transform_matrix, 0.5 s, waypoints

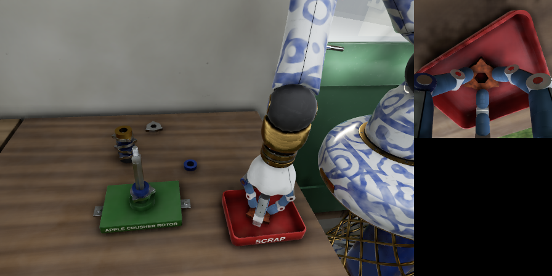R 373 63 23, 1 0 -100, -49 87 0, 29, tips 0 -23 145, 20 10 145, -20 11 145. Base. Camera 562 390 478, -15 -78 -61, -99 14 6
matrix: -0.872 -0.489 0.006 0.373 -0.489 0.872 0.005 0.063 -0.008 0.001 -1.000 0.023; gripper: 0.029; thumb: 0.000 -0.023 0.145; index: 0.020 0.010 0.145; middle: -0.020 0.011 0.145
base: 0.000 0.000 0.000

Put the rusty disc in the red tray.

matrix: -0.873 -0.488 0.007 0.372 -0.488 0.873 0.003 0.063 -0.008 -0.001 -1.000 0.023; gripper: 0.049; thumb: 0.000 -0.036 0.147; index: 0.031 0.018 0.147; middle: -0.031 0.018 0.147
